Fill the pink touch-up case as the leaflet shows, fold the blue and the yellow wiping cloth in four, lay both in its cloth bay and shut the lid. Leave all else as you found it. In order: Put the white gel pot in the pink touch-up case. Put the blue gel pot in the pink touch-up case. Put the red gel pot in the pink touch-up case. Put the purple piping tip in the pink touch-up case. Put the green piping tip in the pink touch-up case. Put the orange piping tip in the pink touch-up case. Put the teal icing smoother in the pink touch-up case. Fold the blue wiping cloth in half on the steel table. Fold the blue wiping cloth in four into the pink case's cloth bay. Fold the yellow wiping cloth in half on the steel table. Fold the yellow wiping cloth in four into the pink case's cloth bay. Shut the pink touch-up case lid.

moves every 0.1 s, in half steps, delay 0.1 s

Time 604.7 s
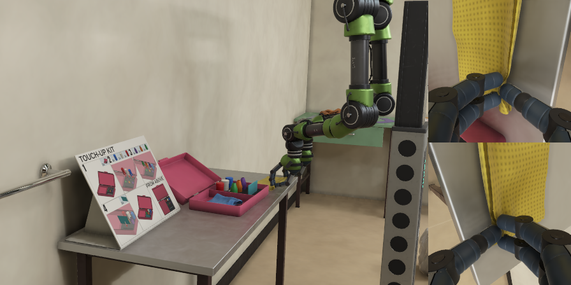C510 R586637826449583523425444535000t500493644i512506646m488504645e683553819 L566637784447581525574558466000t500509643i512494646m488495646e630553709

Rt500477502i500522501m500523502 Lt500521503i500478501m500478502
Lt500517502
Rt500492501i500508501m500511501 Lt500507500i500492500m500492500
R503500498t500495500i500502500 Lt500504500
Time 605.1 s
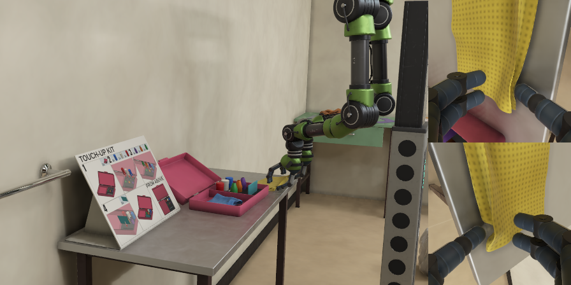C510 R586637827449583524425444535033t500475645i512527647m488525647e683553819 L566637784447581525574558466034t500526645i512474647m488474647e630553709

Lt500504501
Rt500495501
Rt500495501 Lt500505501
R502500499t500494501
L502500499t500505501
R502500499 L502498499t500506501
R506498498t500494502 L503496498
